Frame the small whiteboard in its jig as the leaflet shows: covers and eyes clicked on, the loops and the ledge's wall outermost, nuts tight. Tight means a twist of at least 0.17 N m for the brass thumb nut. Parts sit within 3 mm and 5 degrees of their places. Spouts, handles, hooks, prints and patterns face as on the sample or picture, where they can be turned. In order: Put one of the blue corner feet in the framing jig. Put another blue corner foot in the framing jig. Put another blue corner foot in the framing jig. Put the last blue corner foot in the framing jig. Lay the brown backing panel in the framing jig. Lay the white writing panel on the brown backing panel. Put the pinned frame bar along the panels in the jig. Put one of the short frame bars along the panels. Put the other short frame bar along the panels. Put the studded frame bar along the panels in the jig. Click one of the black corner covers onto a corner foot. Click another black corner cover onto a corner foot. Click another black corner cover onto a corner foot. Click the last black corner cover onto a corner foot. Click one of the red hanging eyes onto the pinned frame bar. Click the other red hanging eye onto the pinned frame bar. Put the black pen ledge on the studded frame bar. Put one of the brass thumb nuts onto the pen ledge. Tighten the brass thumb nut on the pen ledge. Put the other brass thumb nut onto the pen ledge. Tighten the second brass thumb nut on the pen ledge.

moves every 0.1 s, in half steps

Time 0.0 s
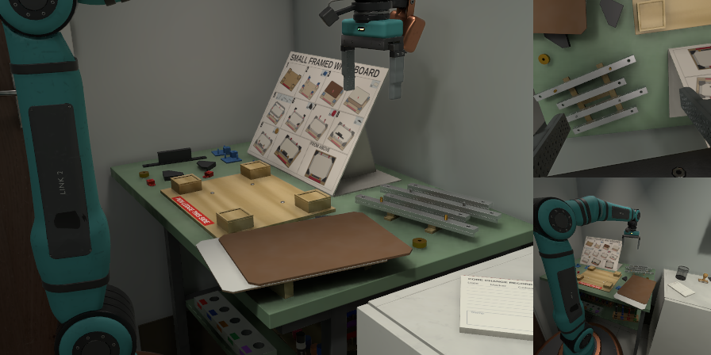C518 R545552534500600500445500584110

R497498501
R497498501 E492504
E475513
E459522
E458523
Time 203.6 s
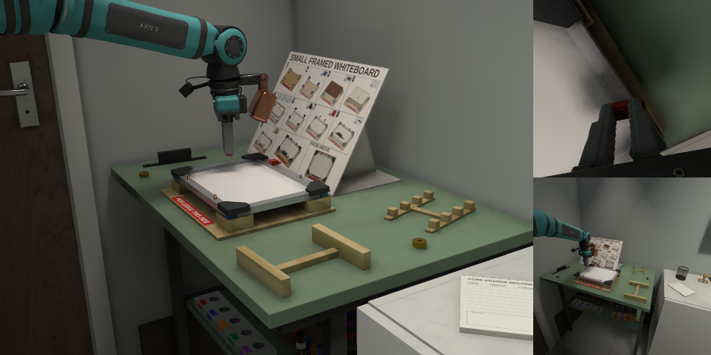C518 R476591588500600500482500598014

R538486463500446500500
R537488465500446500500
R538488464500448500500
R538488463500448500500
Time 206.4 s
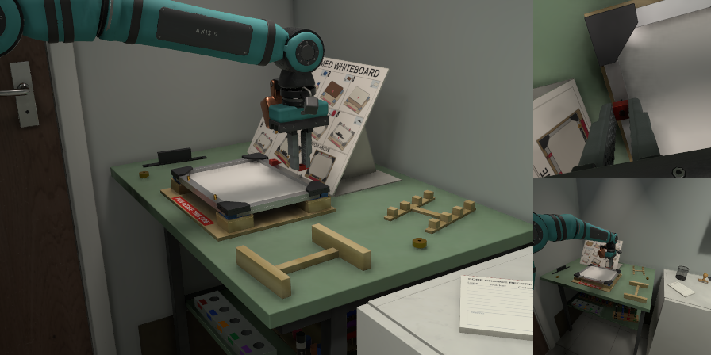C518 R513592555500600500411500455014

R498502499500496500500
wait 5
R497498501
hold
hold
R497500501
R499504502
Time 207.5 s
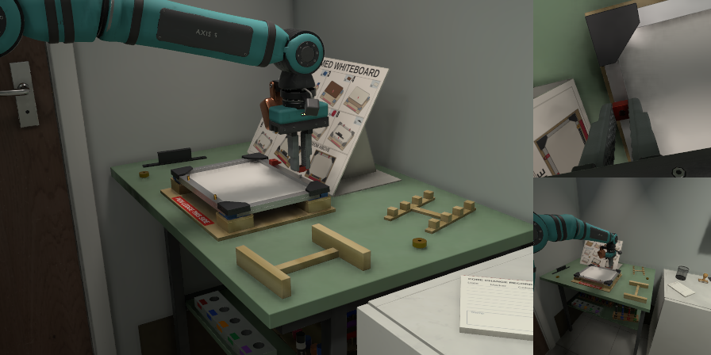C518 R513592555500600500411500454014

R499508502
R499512502
R497514501
R497514501
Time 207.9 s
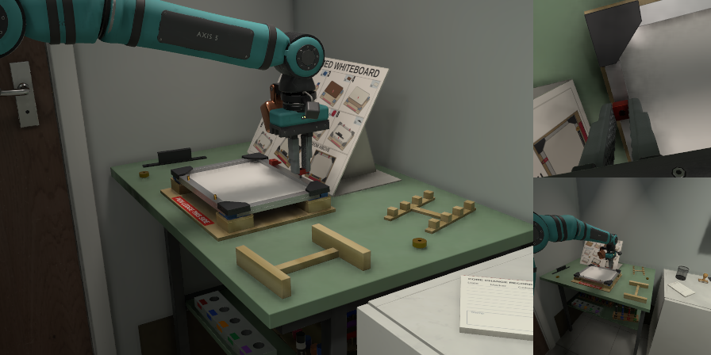C518 R513594555500600500411500454014

R496514500
R498512499
R498512499
R498516499
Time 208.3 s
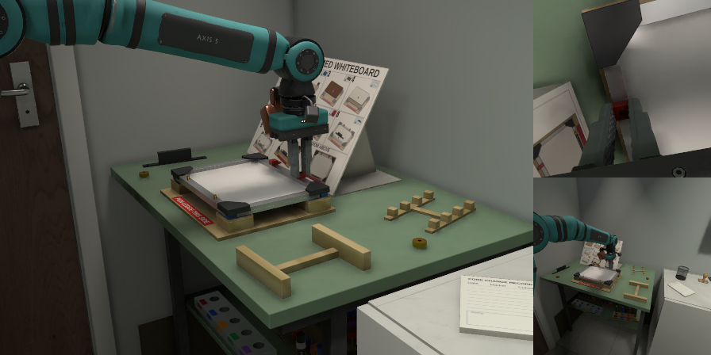C518 R513596555500600500411500454014

R498520499
R498524499
R498526499
R500498500500500500500
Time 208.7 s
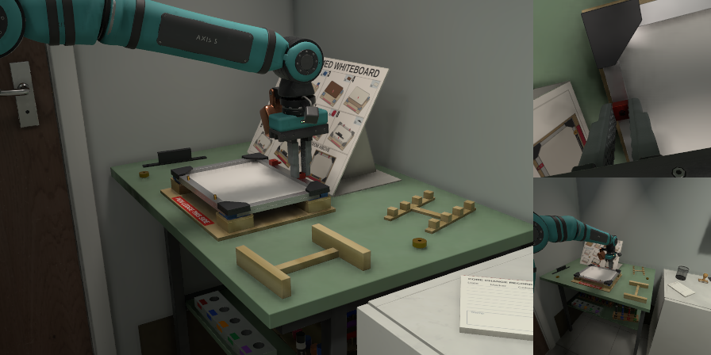C518 R513596555500600500411500454014

hold
hold
hold
hold
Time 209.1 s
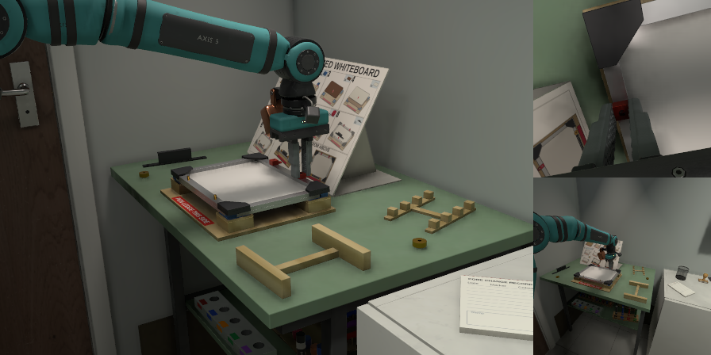C518 R513596555500600500411500454014

hold
R496498498500500500510
R496498498500500500508
hold
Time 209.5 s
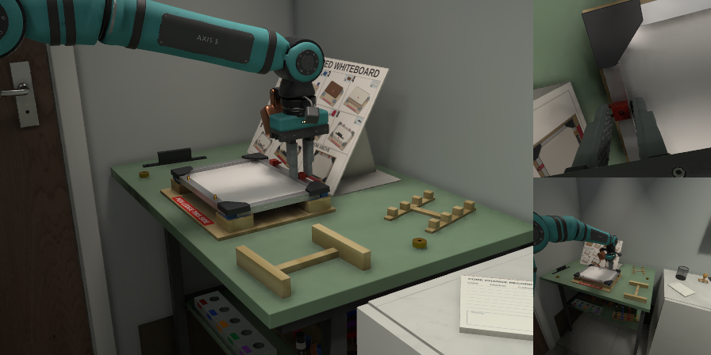C518 R513596555500600500411500454023

hold
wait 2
R497478501500498500504
R494460504500494500500
R482444518500486500500
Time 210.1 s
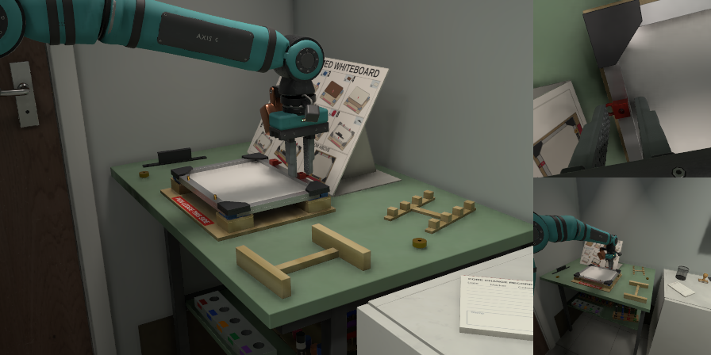C518 R513594555500600500411500453026

R464444535500476500500
R440454560500464500500
R419466582500456500500
R403478597500450500500
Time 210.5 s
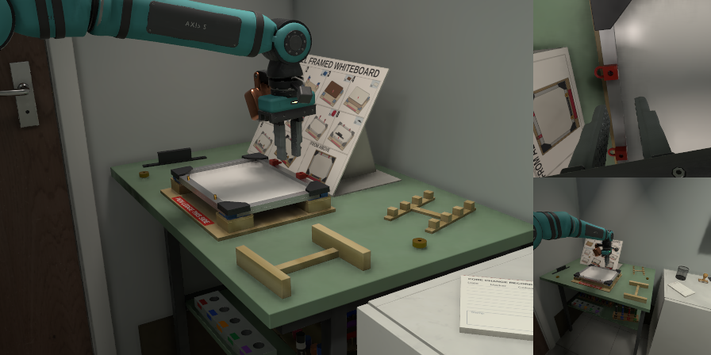C518 R506587562500600500420500440026

R395490604500446500500
R394498606500446500500
R393502606501446501500
R394502606501446502500
